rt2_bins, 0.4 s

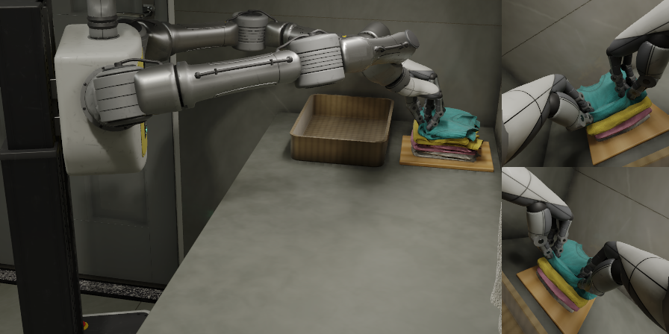R 837 76 101, 21 15 -97, 98 -2 21, 0, tips 17 44 134, 25 59 137, 6 61 135, -11 52 131. L 871 169 102, 14 -22 -97, -91 35 -21, 1, tips 17 -41 135, 26 -56 136, 6 -60 135, -12 -52 132. Base. Camera 128 -1642 726, 14 91 -38, 99 -15 0

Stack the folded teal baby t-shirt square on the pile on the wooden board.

0 126 129 128 128 130 128 255 124 98 140 132 152 135 129 141 131 128 139 128 126 128 128 128 129 128 255 124 157 139 132 104 135 128 114 131 128 115 129 128 128 128
